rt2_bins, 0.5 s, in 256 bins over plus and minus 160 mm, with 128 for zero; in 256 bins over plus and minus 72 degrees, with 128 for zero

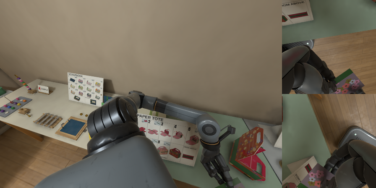R 400 -105 278, 16 93 -34, -4 -34 -94, 14, tips 17 33 123, 25 64 124, 6 63 124, -13 40 66. L 396 -33 276, -14 -97 -21, -4 -21 98, 0, tips 17 -39 124, 24 -51 125, 6 -52 125, -14 -43 56. Base. Head 65 43. Camera 85 75 764, 31 66 -68, 91 -42 0

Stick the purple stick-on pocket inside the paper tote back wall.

0 127 128 128 128 128 128 239 128 128 129 128 124 128 128 126 128 128 128 130 128 128 128 128 128 128 255 128 128 128 128 128 128 128 128 128 128 128 128 128 128 128 128 128
